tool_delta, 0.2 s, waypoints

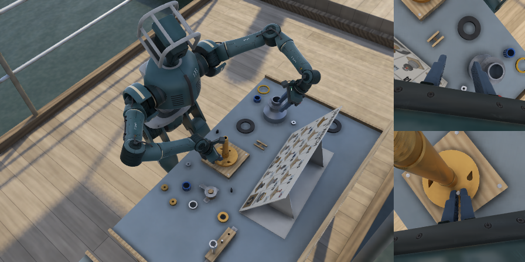R 16 1399 960, 45 87 20, 40 0 -92, 6. L 315 1251 1142, -50 87 5, 9 -1 100, 48. Base. Camera 1458, -5 78 63, 100 7 0

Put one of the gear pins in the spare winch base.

R500500500500500500510 L500500500 B500500500
